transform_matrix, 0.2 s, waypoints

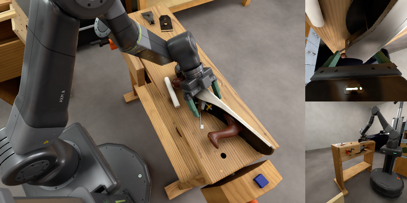R -120 -528 898, -71 0 -71, 0 -100 0, 104. Camera -224 -199 1456, 37 -29 -88, -63 -78 -1
matrix: 0.707 0.004 -0.708 -0.120 0.005 -1.000 0.000 -0.528 -0.707 -0.004 -0.707 0.898; gripper: 0.104

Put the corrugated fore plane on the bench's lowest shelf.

matrix: 0.707 0.004 -0.707 -0.119 0.005 -1.000 -0.001 -0.529 -0.707 -0.003 -0.707 0.898; gripper: 0.064
